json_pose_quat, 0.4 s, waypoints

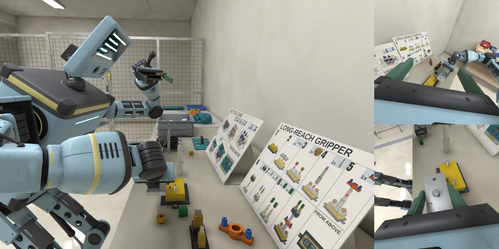R 491 -169 97, -10 76 -64, 99 13 0, 55. L 440 103 421, 57 -77 -28, -80 -60 3, 110. Base. Camera 632 -780 407, -8 98 -20, 100 8 1
{"right": {"position": [0.491, -0.169, 0.097], "rotation": [0.318, -0.597, -0.680, -0.282], "gripper": 0.055}, "left": {"position": [0.440, 0.103, 0.421], "rotation": [0.277, 0.719, -0.348, 0.533], "gripper": 0.110}, "base": [0.000, 0.000, 0.000]}

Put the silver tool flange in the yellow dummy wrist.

{"right": {"position": [0.517, -0.113, 0.094], "rotation": [0.315, -0.596, -0.686, -0.274], "gripper": 0.045}, "left": {"position": [0.439, 0.104, 0.421]}}
